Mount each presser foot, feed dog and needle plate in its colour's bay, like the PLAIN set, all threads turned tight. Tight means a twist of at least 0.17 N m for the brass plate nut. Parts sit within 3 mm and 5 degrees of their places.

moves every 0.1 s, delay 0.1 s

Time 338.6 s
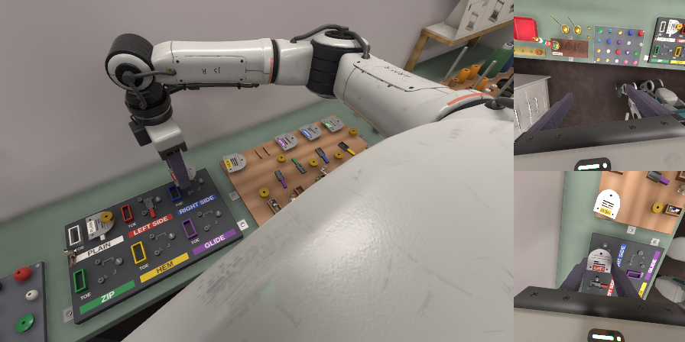C552 R450614333500600500554500416057e528551341 L372555214500600500574500567128e403495146 E458552

R458503471501504501500
R472511482500503501500
R485517491
R495517497
R499511499
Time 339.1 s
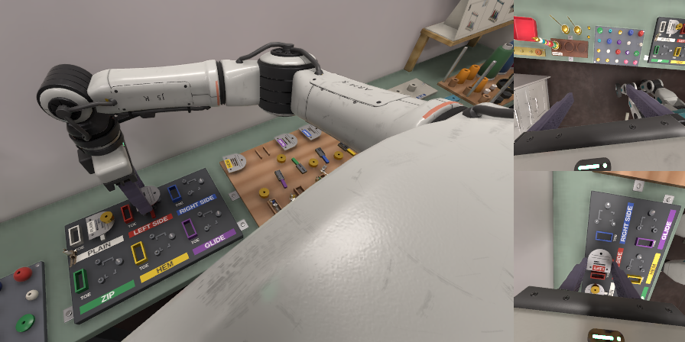C552 R434620322500600500549500413057e509554333 L372555214500600500574500567128e403495146 E458552

R501505500
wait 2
R500500500
hold
R500501500501500500500
R500502500
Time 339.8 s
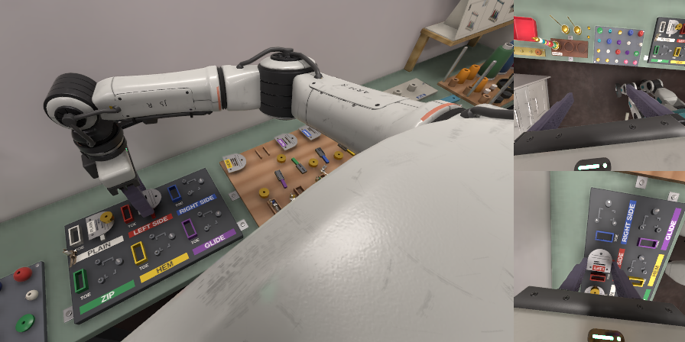C552 R434622322499600500549500413057e509555333 L372555214500600500574500567128e403495146 E458552

R500503500501500500500
R500503500
R500503500
R499504500
R499504501
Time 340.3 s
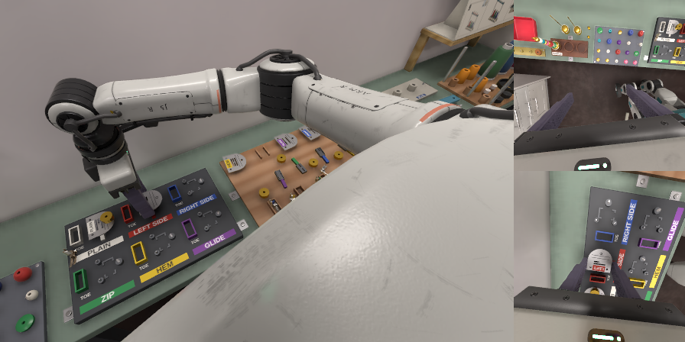C552 R434623322500600501549501413057e509556333 L372555214500600500574500567128e403495146 E458552

R500503501
R500502500
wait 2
R500501500500500500510
R500501500500500500507
hold
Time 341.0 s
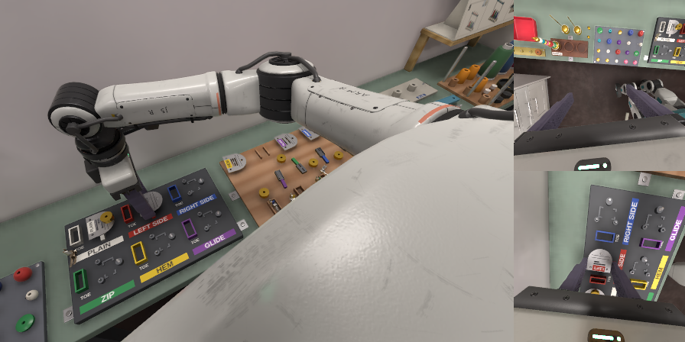C552 R434625322499600501549501413057e509556332 L372555214500600500574500567128e403495146 E458552

hold
hold
hold
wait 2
R500496500
R501489500
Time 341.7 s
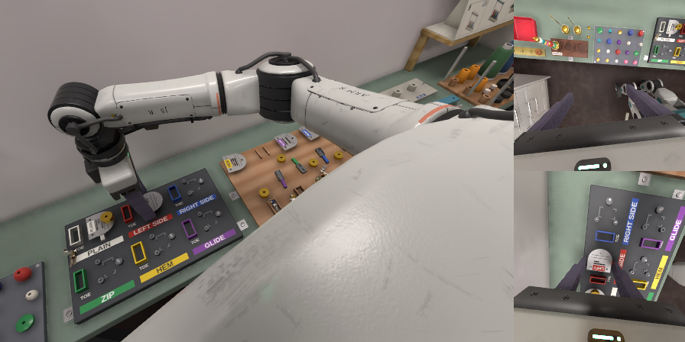C552 R434625322500600501549501413064e509556332 L372555214500600500574500567128e403495146 E458552

R502479501500498501500
R507474501500493500469
R519480502500483500500
R532490504500471500500
R544497506500461499500
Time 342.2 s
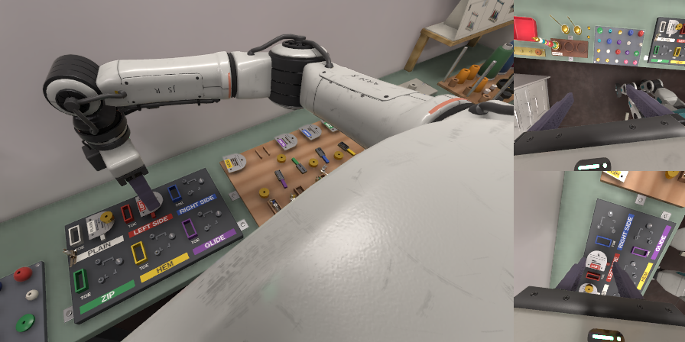C552 R440615323499600501565502424064e513552336 L372555214500600500574500567128e403495146 E458552

R552500506500454499500
R555501506500451499500
R556501506499451498500
R555503507500451498500
R555505507500450499500
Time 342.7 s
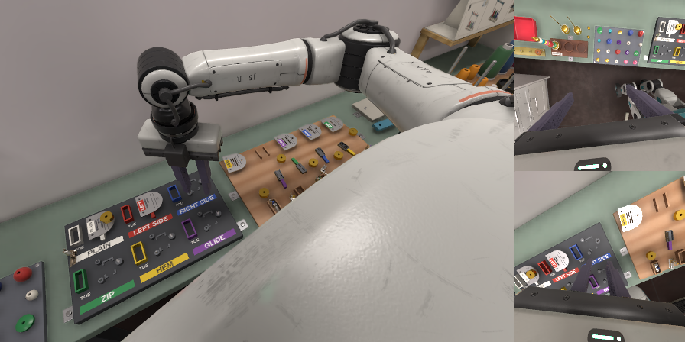C552 R468615326499600501600501501033e539550343 L371555214500600500574500567128e403495146 E458552

R555507507500450499500
R554508507500451498500
R549508506500456498500
R540507505500463499500
R527506503500475499500
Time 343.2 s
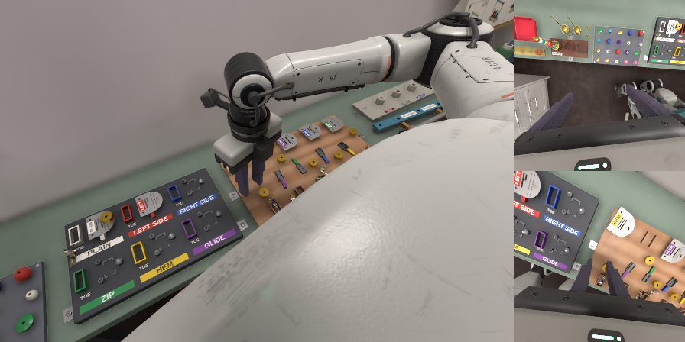C552 R496618330500600501564500577033e569547341 L372555214500600500574500567128e403495146 E458552

R514503501500487499500
R505501501500495500500
hold
hold
hold
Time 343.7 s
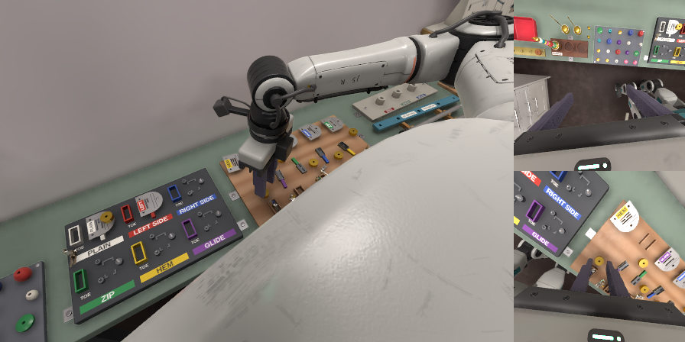C552 R502620330499600501548500587033e577545338 L372555214500600500574500567128e403495146 E458552

hold
R500501500
R500504500499501499500e498497502
R500508500
R499511500500500500500
R500514500
R500514500
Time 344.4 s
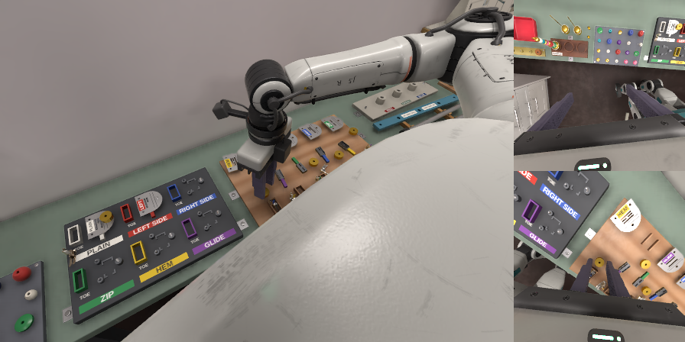C552 R502622330500600500549500587033e576544339 L372554214500600500574500567128e403495146 E458552

R500509500
R500505500
hold
hold
R500500500500500500495
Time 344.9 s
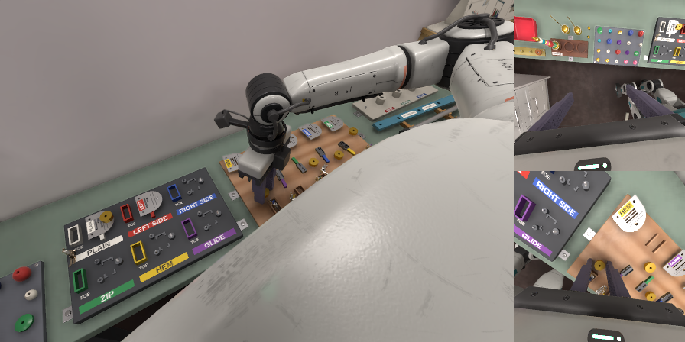C552 R502627330500600500549500587033e575546338 L372554214500600500574500567128e403495146 E458552

hold
hold
hold
R500500500500500500495
hold
R500500500500500500495
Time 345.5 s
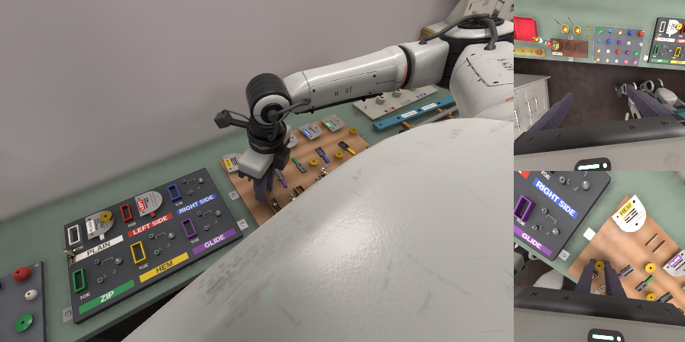C552 R502627330500600500549500587024e575546338 L372554214500600500574500567128e403495146 E458552

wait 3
R500495500
R500488500
R499478500500499500500
R498471500500496500500
R492476499500487500500
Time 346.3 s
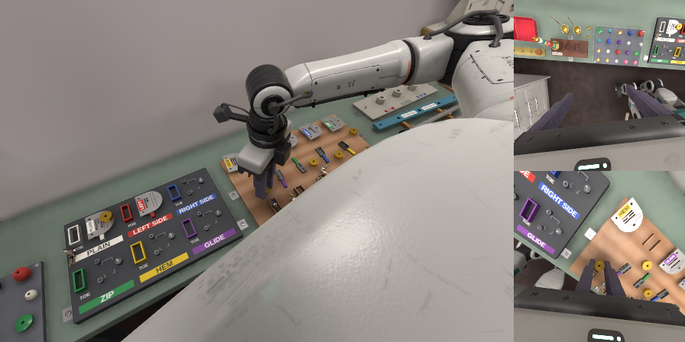C552 R502621330500600500548500587024e576544338 L372554214500600500574500567128e403495146 E458552

R485486499499476500500
R478494499500463499500
R473498498500454500500
R471500497500451500500
R470500497500450501500e470498507
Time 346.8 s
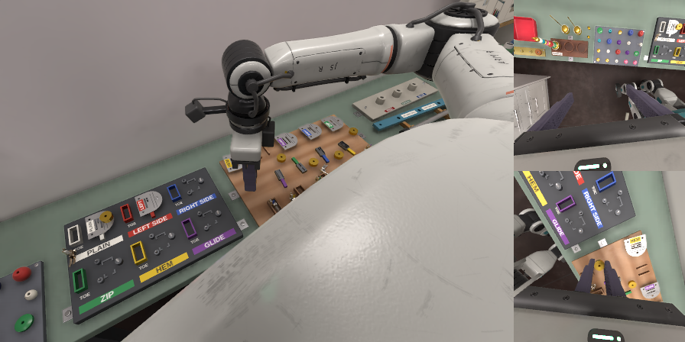C552 R493614330500600500497500600024e567544342 L371554214500600500574500567128e403495146 E458552

R470500498500449501500
R470500498500448500500
R470500497500448500500
R470500497500449501500
R470500498500449501500
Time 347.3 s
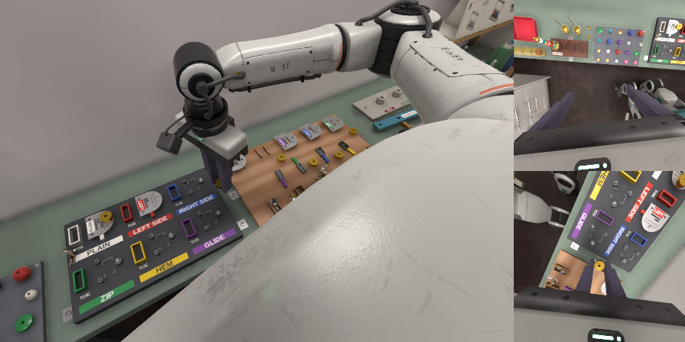C552 R476614328501600500416501555024e549544345 L371554214500600500574500567128e403495146 E458552

R470500498500449500500
R470500498500449500500
R470500497500448501500
R470502497500448501500
R470505498501449501500
